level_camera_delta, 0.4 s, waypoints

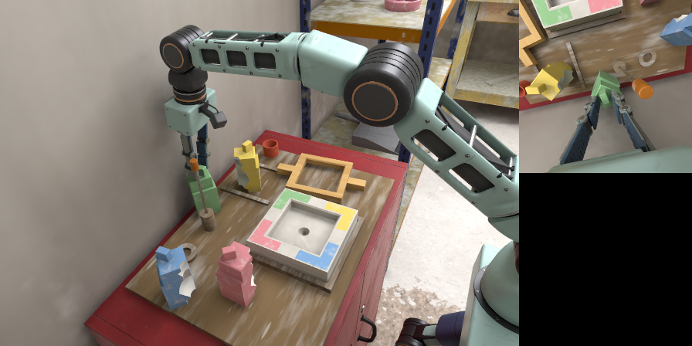R -187 520 673, -12 99 7, -47 0 -88, 28. Base. Camera 669, -6 64 77, 100 9 0

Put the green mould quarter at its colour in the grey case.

R500502500500500500500 B500500500
